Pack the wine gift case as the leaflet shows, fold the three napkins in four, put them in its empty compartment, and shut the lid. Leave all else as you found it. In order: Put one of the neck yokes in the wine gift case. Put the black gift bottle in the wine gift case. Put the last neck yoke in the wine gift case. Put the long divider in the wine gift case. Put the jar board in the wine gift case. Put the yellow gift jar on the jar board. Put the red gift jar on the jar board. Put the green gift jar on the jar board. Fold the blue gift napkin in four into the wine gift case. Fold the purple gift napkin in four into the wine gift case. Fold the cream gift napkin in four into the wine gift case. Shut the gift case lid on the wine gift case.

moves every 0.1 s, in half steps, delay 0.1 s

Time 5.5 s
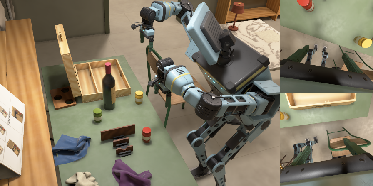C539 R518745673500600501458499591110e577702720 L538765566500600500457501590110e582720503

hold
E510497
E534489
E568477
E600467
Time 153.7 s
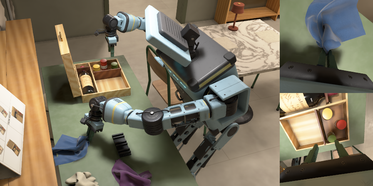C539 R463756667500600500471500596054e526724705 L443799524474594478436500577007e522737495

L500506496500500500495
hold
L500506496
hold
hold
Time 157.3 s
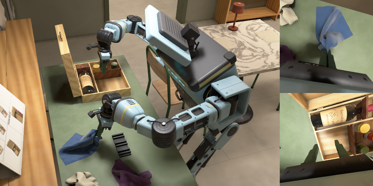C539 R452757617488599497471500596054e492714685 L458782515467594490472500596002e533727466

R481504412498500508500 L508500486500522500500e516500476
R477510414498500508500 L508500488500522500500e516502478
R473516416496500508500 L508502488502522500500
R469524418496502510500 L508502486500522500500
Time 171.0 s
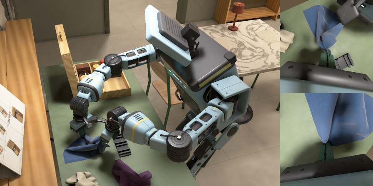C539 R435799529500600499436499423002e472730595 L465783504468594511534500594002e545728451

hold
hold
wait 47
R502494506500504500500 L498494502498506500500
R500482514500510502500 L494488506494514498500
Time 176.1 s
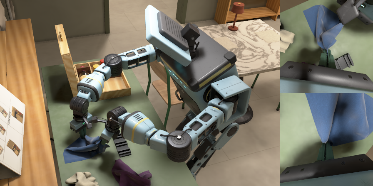C539 R435799529500600500435500424002e471730596 L465783504468594511535501594002e545728451

R498468524498516504500 L490480510490518498500
R498458528496518504500 L488476512488522498500
R496452530496520504500e484464546 L488474512486526498500
R498452530498522504500 L488474512486526500500
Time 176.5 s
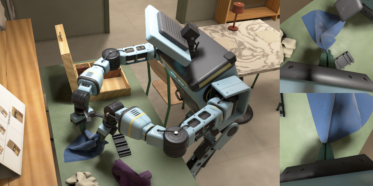C539 R434790535496600497426495433002e468724606 L462778506471595508551508586002e540724455

R498450532498522504500 L488474512486526500500
R498450532496522504500 L488472512486526498500
R498450532496522506500 L486472514486528498500
R498452532496522506500 L486472514486528498500
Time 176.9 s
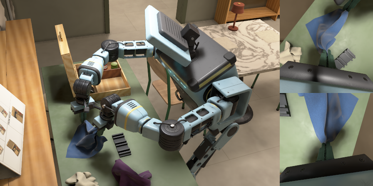C539 R434779542491599496415490448002e466717616 L460772509473596504567516572002e536719460

R498452532496522504500 L488472514486526498500
R498450534498522504500 L488472512486526498500
R498450534498522504500e502468536 L486472512486526498500e486474526
R500452532496520506500e504468536 L486474514486528498500e486476526
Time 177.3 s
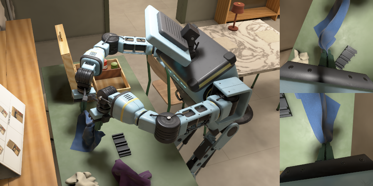C539 R434768549486599495408485463002e466711625 L457766512475597499580521555002e532714466

R504454534496516506500 L488474514486528500500e486476526
R506458538498510506500 L490474512486526500500
R510456538498504508500 L490468514488526500500
R514460538498500510500 L494472518488522500500
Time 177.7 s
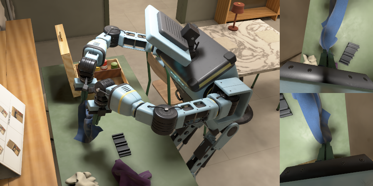C539 R435758557480598494407479471002e467706635 L454760515475597494590525535002e530710471

R514458538498500510500 L498464526490514502500
R516460540498500510500 L500458534494506506500
R516460540498500508500 L506456540498500508500
R516460540496500508500 L510456540498500508500
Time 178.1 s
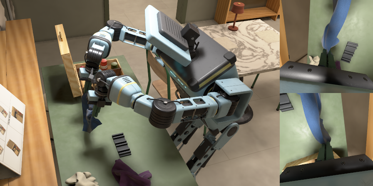C539 R438749566472596492409471472002e470703645 L454751521471595491591530528002e529705476

R516460540496500510500 L510456540498500508500
R516460540498500510500 L510456540498500508500
R516460538498500508500 L512456540498500508500e502466518
R514460538498500508500 L510456540498500508500
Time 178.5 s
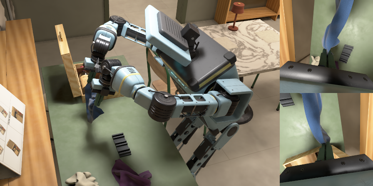C539 R442740575466593489411464472002e474701656 L457741530465593489589537528002e528698480

R514466534498500508500e520486536 L508462534498500508500
R512472528498500508500 L508470530498500506500
R508478522 L506476522498500506500
R504484516500500502500 L504484514
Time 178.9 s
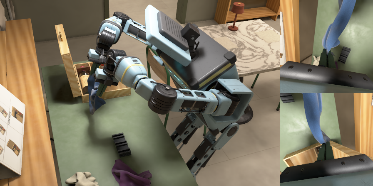C539 R445734581461591488413459473002e478699663 L459734537460591488587542527002e528694484

R502490508500500502500 L502490508
hold
hold
hold
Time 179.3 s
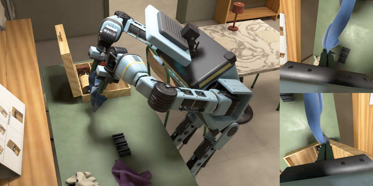C539 R445733582460591487413458473002e478699664 L459733538460591488587542527002e528693484

hold
hold
hold
hold
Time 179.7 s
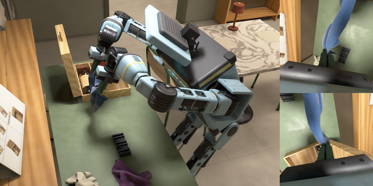C539 R445733582460591488413458473002e478699664 L459733538460591488587542527002e528693484

hold
hold
L500500500500500500538
hold
hold
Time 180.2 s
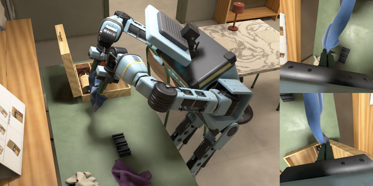C539 R445733582460591488413458473002e478699664 L459733538460591488587542527017e528693484

hold
hold
hold
hold
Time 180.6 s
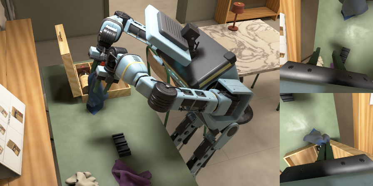C539 R445733582460591488413458473002e478699664 L459733538460591488587542527040e528693484

hold
hold
hold
hold
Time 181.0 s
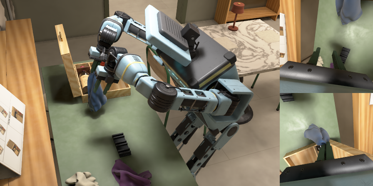C539 R445733582460591488413458473002e478699664 L459733538460591488587542527040e528693484

hold
R500496498 L506496490506502500503
R502492494 L512492478510504498507
R504488490500500502500 L518490466516506498500
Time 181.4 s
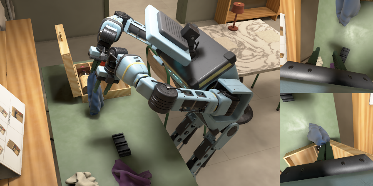C539 R445732582460591487413458473002e478698663 L460732536460591491587541527047e530694480

R504486490 L520490462522508496503
R502482490 L518500466524508496500
R502482490 L512510474526508496500
R504482490498500502500 L506516484528506496500
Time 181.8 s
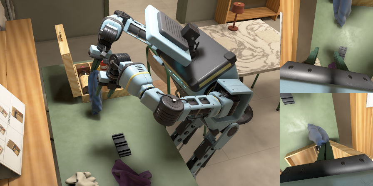C539 R446728579459590488414457473002e477696661 L464732529463592510590533529050e535700467

R504482490 L504516490528506496500
R502482490 L502520494528506496500
R502482490500500502500 L500524494530504496503e516540468
R502482490 L500526494530504498500
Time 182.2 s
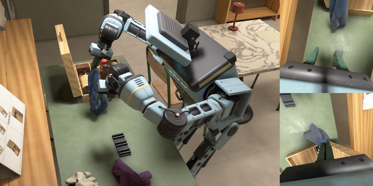C539 R446724577458590487414456473002e477695659 L464736527466589532592524532053e538709459

R504482490 L500526494530504498500
R504482490 L500526496530504496500
R504482490500500502500 L500526496528506498500
R502482490 L500526494528506498500
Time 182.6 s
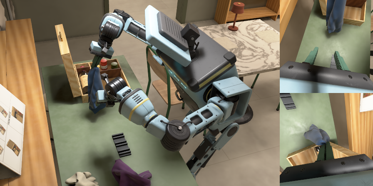C539 R447720575457589487415455473002e477693656 L464742526469580552593515533053e542720454

R502482488e502484492 L500524494530504496503
R504482490498500502500 L498526494530504496500
R504482490 L500524496528504498500
R502486492 L500520496526504498500
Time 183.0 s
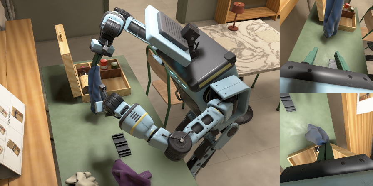C539 R448716573456589486415454474002e477690654 L464747525473567569595505532056e545731452

R502488492 L500518496522504498500
R502490494 L500514496516504498500
R502492496500500502500 L500508498510502500500
L500504500506500500500
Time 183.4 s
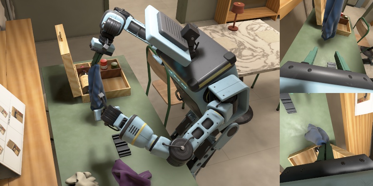C539 R448714571455588486416453474002e477688653 L464750524475558578595501530056e547738452

hold
hold
L500500500
hold
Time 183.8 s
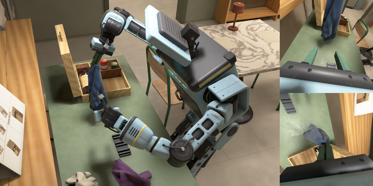C539 R448714571455588486416453474002e477688653 L464750524475557578595500530056e547739452

hold
hold
hold
hold
hold
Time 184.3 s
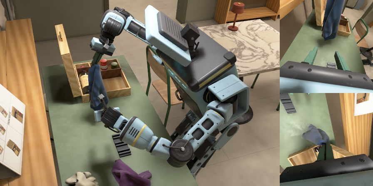C539 R448714571455588486416453474002e477688653 L464750524475557578595500530056e547739452

hold
hold
hold
hold
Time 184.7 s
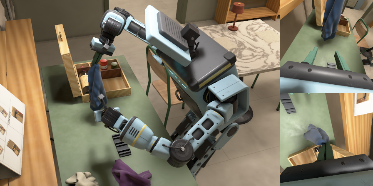C539 R448714571455588486416453474002e477688653 L464750524475557578595500530056e547739452

hold
hold
hold
hold
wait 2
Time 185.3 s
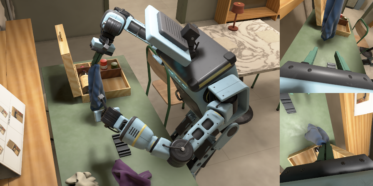C539 R448714571455588486416453474002e477688653 L464750524475557578595500530056e547739452

hold
hold
hold
hold
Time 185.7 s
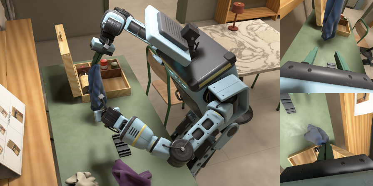C539 R448714571455588486416453474002e477688653 L464750524475557578595500530056e547739452

hold
hold
hold
hold
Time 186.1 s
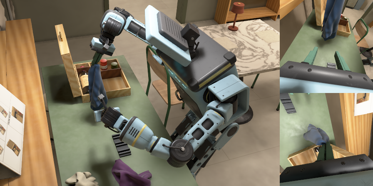C539 R448714571455588486416453474002e477688653 L464750524475557578595500530056e547739452

hold
hold
hold
R500498500502494500500 L502500502500498500500
